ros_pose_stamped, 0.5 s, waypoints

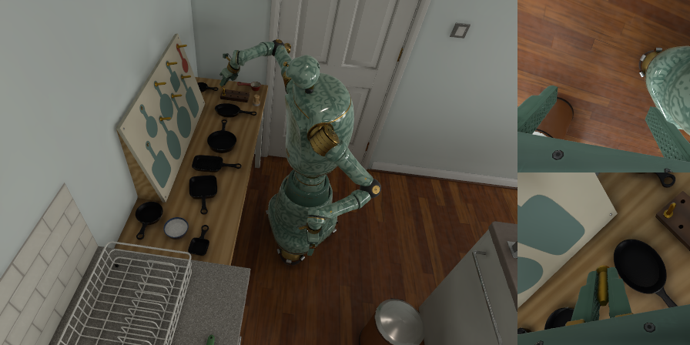R 426 -461 1018, 40 -25 -88, -74 -65 -16, 11. L 159 456 696, 2 -1 -100, -24 -97 0, 110. Base. Camera 665 1319 2218, -18 -65 -73, -98 22 4
right_pose: {position: {x: 0.4262, y: -0.4613, z: 1.0178}, orientation: {x: 0.875, y: -0.418, z: 0.242, w: 0.026}}
right_gripper: {position: 0.0111}
left_pose: {position: {x: 0.1589, y: 0.4564, z: 0.6959}, orientation: {x: 0.993, y: -0.121, z: 0.010, w: 0.002}}
left_gripper: {position: 0.1100}
base: {forward: 0.0000, left: 0.0000, turn_left: 0.000}

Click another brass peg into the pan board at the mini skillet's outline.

right_pose: {position: {x: 0.5345, y: -0.3322, z: 1.1198}, orientation: {x: 0.815, y: -0.392, z: 0.424, w: 0.041}}
right_gripper: {position: 0.0001}
left_pose: {position: {x: 0.1590, y: 0.4566, z: 0.6958}, orientation: {x: 0.993, y: -0.121, z: 0.010, w: 0.002}}
base: {forward: -0.0001, left: 0.0000, turn_left: 0.000}
